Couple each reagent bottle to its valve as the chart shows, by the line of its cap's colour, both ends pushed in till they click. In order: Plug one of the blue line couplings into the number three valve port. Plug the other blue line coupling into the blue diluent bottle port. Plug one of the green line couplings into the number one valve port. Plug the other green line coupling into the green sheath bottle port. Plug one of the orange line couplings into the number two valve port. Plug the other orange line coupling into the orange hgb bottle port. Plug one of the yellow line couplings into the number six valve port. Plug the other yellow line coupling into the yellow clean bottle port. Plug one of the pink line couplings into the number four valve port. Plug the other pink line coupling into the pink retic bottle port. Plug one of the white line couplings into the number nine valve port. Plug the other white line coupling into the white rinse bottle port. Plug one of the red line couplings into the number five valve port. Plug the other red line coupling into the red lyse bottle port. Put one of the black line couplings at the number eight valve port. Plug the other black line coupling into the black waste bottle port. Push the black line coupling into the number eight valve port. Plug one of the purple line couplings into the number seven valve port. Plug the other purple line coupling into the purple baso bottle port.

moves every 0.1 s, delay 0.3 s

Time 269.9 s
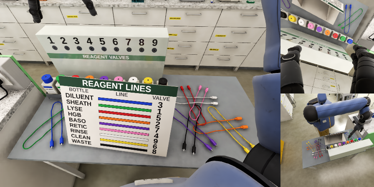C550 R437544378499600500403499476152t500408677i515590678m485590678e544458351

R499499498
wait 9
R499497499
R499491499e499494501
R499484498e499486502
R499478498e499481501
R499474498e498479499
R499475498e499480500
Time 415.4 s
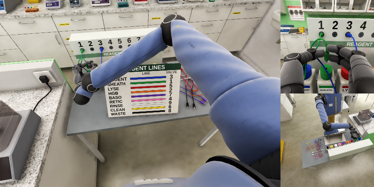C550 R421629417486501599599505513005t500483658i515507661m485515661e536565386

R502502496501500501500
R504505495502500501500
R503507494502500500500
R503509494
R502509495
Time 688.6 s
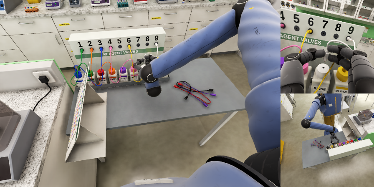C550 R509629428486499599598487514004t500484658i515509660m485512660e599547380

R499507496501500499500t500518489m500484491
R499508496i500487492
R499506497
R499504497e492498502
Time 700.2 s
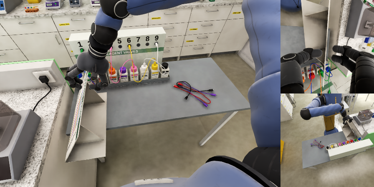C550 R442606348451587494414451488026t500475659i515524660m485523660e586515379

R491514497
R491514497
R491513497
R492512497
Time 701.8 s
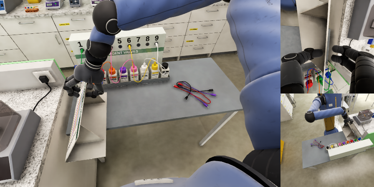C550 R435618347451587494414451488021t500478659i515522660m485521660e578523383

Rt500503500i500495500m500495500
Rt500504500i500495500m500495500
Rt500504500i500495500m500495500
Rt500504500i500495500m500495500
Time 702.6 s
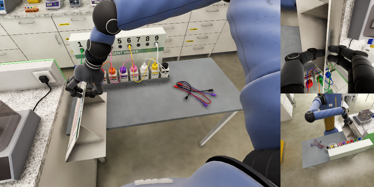C550 R435618347451587494414451488003t500485659i515510660m485510660e578523383

Rt500511493i500493495m500493496
Rt500510494i500493495m500493496
Rt500510495i500491496m500492497
hold
hold
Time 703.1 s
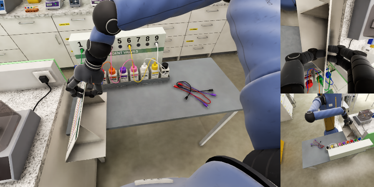C550 R435618347451587494414451488000t500487657i515508659m485508658e578523383

hold
Rt500510494
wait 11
R499498499500500501500
R499497499
R500495499499500502500
R500493498499500503500
R499492498500500504500
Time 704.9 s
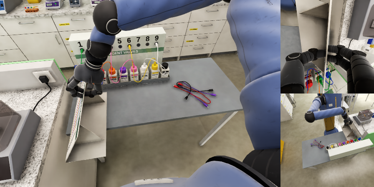C550 R435618347451587494414450488000t500487658i515508659m485507659e579524383

R496492498500500504500i500492495m500492495
R494491498499500504500
R492492497499500504500
R491496497e499503500
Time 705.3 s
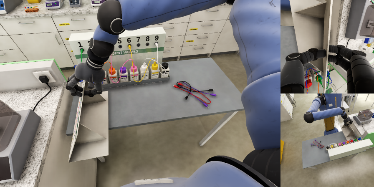C550 R435616347447584493416447488000t500487658i515508660m485508659e582525382

R491500497e496501501
R491502497500500499500
R493504498501500497500
R495505499501500496500
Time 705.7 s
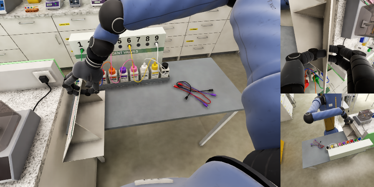C550 R432614347443582492419443489000t500487658i515508660m485508659e582526382

R498505499501500496500
R499504498501500496500
R499503498
R499502498500500498500
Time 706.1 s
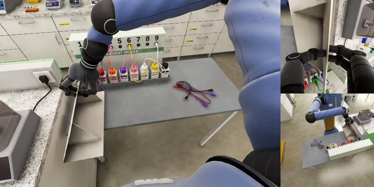C550 R429616346447584493417446488000t500487658i515508660m485508659e576525383

hold
hold
hold
R499500499501500499500t500507496i500494497m500494497
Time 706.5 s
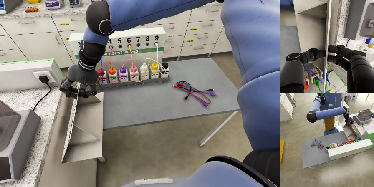C550 R429618346450586493414450488000t500487657i515507659m485507659e572523384

Rt500502499i500498499m500498499
Rt500499500i500501500m500501500
Rt500498500i500502500m500502500
Rt500497500i500503500m500503500
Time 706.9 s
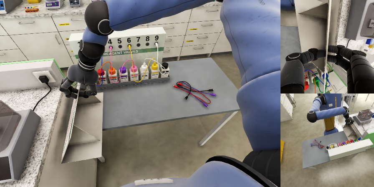C550 R429618346451587493414450488000t500487658i515507659m485507659e572523384

Rt500496500i500504500m500504500
Rt500487501i500514500m500514500
Rt500484500i500515500m500515501
Rt500491501
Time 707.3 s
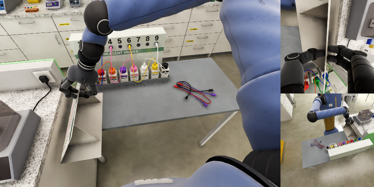C550 R429618346451587494414451488003t500484658i515510659m485510659e572523384

Rt500498500i500506501
Rt500503500
hold
Rt500501500
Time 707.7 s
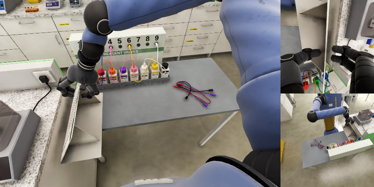C550 R429618346451587494414451488030t500470659i515523659m485523660e572523384

hold
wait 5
R500497499
R502495499
R504491499
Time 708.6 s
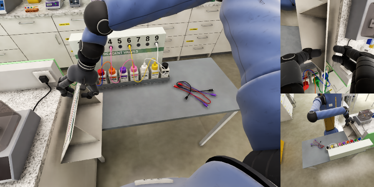C550 R429618346451587494414451488030t500473659i515525660m485525660e572523384

R506487499
R507484500
R508482500e514489495
R509479500e515486494
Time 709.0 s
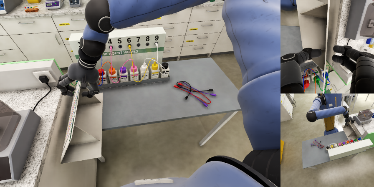C550 R431616346451587494414451488030t500473659i515525660m485525660e573522383

R510476501e517488494
R513475502e519487492
R516477504501498499500
R523485507502496498500
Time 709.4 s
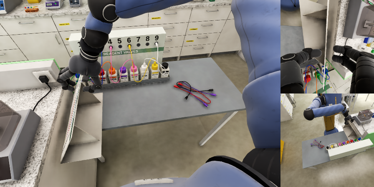C550 R435607347451587494414450488030t500473659i515525660m485525660e579516381

R529496512503495496500
R536508517505494495500e531500492
R540515519506493495500e533503491
R542518519506492495500e535507491
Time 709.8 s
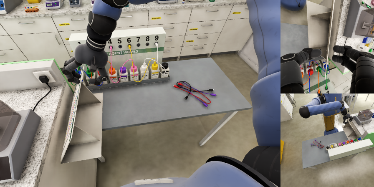C550 R444599350453588494414452483030t500473659i515525660m485525660e588511377

R543519520506491495500e534508490
R542518520505491494500e531507490
R542518519505492494500e529508490
R542518519506492494500e528507489
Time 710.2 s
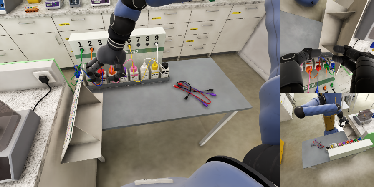C550 R463607359459591497414460469030t500473659i515525660m485525660e602512373

R542518520505492494500e526505488
R542518520505491493500
R542518520505491493500
R543519521504491493500
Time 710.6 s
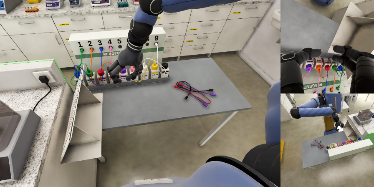C550 R485617369468595499416471454030t500473659i515525660m485525660e618515367

R543519521503491494500e521509489
R542519520503491494500e520507489
R542518520504491494500e518507489
R542518520504491493500e518508490
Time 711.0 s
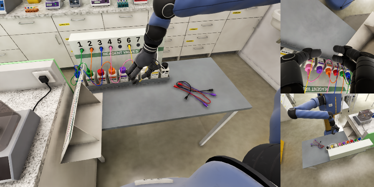C550 R502624378475597500421480442030t500473659i515525660m485525660e626518363

R542517520503491493500e516509491
R543518520502490493500e516510491
R542518521502490494500e514508491
R542519521502491494500e514507491
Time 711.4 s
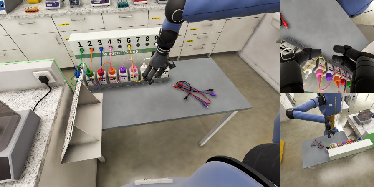C550 R522633387484599501429489430030t500473659i515525660m485525660e635522358

R542518521501491494500e513508492
R542518520501490494500e512510493
R542518520501490495500e510508493
R539519519501491495500
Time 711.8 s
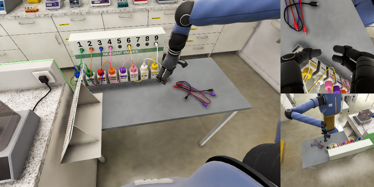C550 R542642396492600501440496420030t500473659i515525660m485525660e642525353

R534521517501493495500
R524524512501495497500
R515527507501496498500
R507527502e495512506
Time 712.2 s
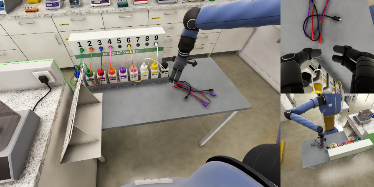C550 R562653406499600500454499411030t500473659i515525660m485525660e647529350

R501524500e495510506
R499516499
R499509499
hold
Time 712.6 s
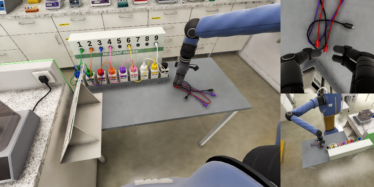C550 R566664408501600500457500410030t500473659i515525660m485525660e646533351

R499499499
hold
hold
hold
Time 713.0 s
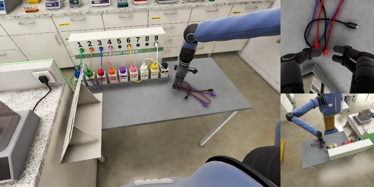C550 R566668408501600501457501410030t500473659i515525660m485525660e646536352

hold
R498501498
R495503498499501500500
R493507499
R492510499500501500500
R494512498
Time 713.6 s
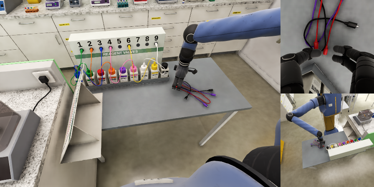C550 R566669408501600500457501410030t500473659i515525660m485525660e646536352

R496511498e500513502
R497507496e502515500
R498505494e503513499
R497502493e502510499
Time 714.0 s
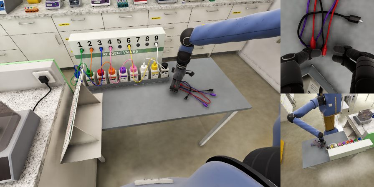C550 R563674408501600500455500410030t500473659i515525660m485525660e643538355

R495499493e502504499
R495499492e500502500
R495499493
R496501495
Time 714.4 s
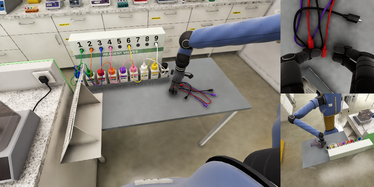C550 R562676406501600500455500411030t500473658i515525660m485525660e643543355

R497502496
R498502497
R499503498
hold
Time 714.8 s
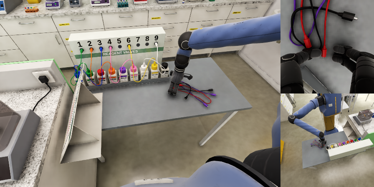C550 R560677404501600500455501411030t500473658i515525660m485525660e643543355

hold
R500502497499499501500t500501502
R502501497499497501500
R505501497499494500500
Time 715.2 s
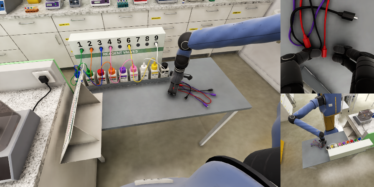C550 R560677404501600501455501411030t500473657i515525660m485525660e643543355

R507500497499492500500t500500502
R506500497499493500500
R504500497500496500500
R502500498500498500500t500498503
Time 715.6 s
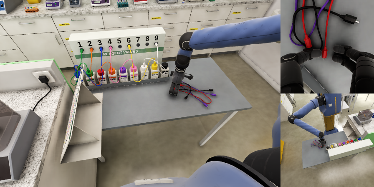C550 R562677404501600500461500408028t500475658i515525660m485525660e644543354

Rt500497502
Rt500497502
hold
Rt500500502i500497500m500498500
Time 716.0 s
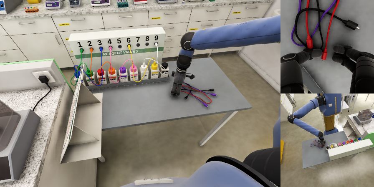C550 R563676403501600500467501406028t500475658i515525660m485525660e646543353

R500500499499498500500t500504501i500495500m500495500
R500499499499496500500t500504500i500495500
Ri500495500m500495500
R500500498t500503500i500495500m500495500
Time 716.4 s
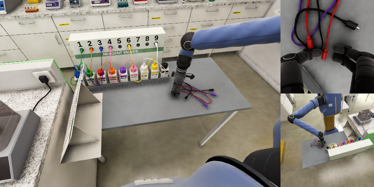C550 R563676403501600500468500405025t500476659i515523660m485524660e645543353

Ri500495500m500495500
Rt500503500i500495500m500495500
Rt500503500i500495500m500495500
Rt500504500i500495500m500495500
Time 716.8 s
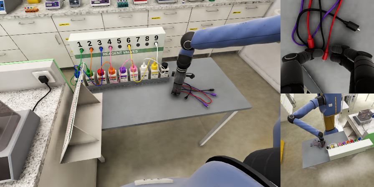C550 R563676403501600500470500405017t500479658i515518660m485518660e645543353

Rt500504500i500495500m500495500
Rt500504501i500495500m500495500
Rt500501500i500498499m500499499
Rt500506497i500494497m500495497
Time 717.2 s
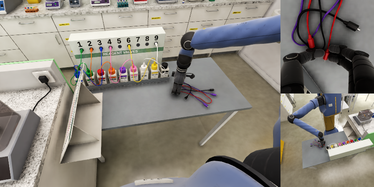C550 R563676403501600500470500405008t500482658i515512660m485513660e645543353

Rt500511494i500491494m500491495
Rt500513493i500489494m500489494
hold
Rm500490495
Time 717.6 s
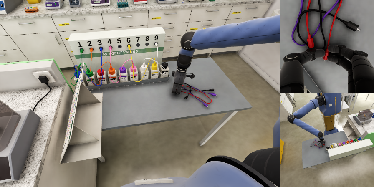C550 R563676403501600500470500405006t500483658i515511661m485512660e645543353

hold
hold
R499498499
R499496499
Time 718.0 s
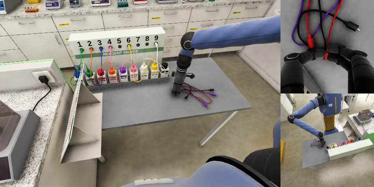C550 R563676403501600500470500405004t500483658i515509660m485511660e645543353

R499493499
R499490499
R499488498
R500488498
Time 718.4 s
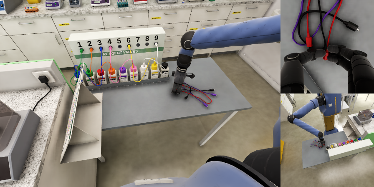C550 R563676403501600499470500405004t500484658i515509660m485511660e645542353

R500491499
R499494500
R499496499
hold
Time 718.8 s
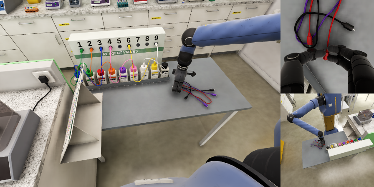C550 R563671403500600500470500405004t500484658i515509660m485511660e646541352

hold
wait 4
R500497499
R500495499e501497499
R500491499e502495498
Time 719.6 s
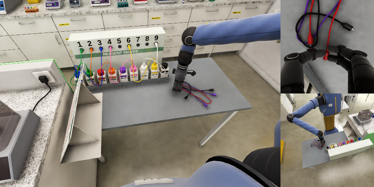C550 R563670403500600499470500405004t500484658i515509660m485511660e647540352

R500486499e503494497
R502479498
R505474497
R508473496
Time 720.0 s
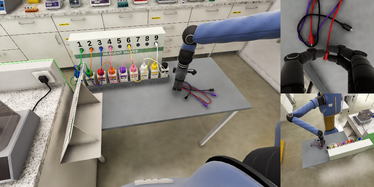C550 R564668403500600499470500405004t500484658i515509660m485511660e647539351

R511473496500500500500
R514471495501500502500
R516469494502500504500
R519467493502501506500e533500464
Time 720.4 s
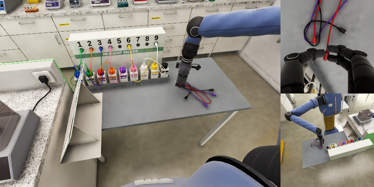C550 R567657402500600500470500405004t500484658i515509660m485511660e650535348

R522465492503501508500e537503456
R525464491504501510500e540510448
R528463491504501510500
R528463491504501510500
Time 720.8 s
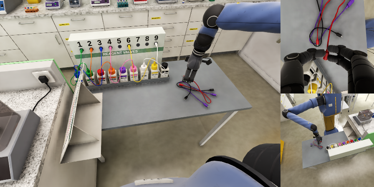C550 R574644400492600504469501405004t500484658i515509660m485511660e662534335

R528463491505501511500
R527463491505501511500
R526463491505501511500
R525462491505500511500
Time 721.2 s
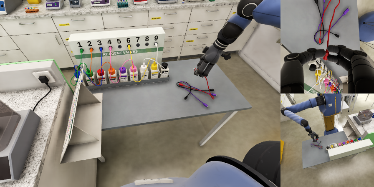C550 R588626396474596512467504406004t500484658i515509660m485511660e681543305

R522460492505500512500
R519456494506500514500
R516453494508499516500e508531460
R514450494508498518500e506529463
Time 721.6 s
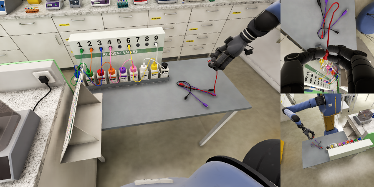C550 R599609393458589521466506406004t500484658i515509660m485511660e689554284

R512446496509497520500e505523466
R509451496508498518500
R505455497507500515500
R502461498505502511500
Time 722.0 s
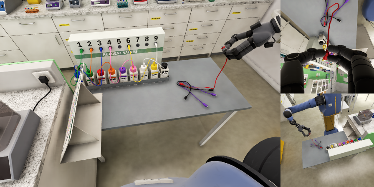C550 R604590391440574529466508406004t500484658i515509660m485511660e691562272

R499466498504504508500
R497471498503506506500e499513492
R497474498502507504500
R494474498502507503500
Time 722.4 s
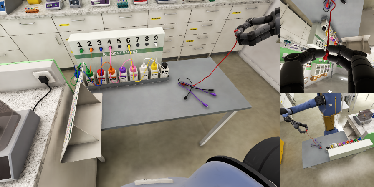C550 R606571390427558536463510408004t500484658i515509660m485511660e691568263

R491475497501507503500
R487475496501507503500
R484475496502507502500
R480478495500509502500
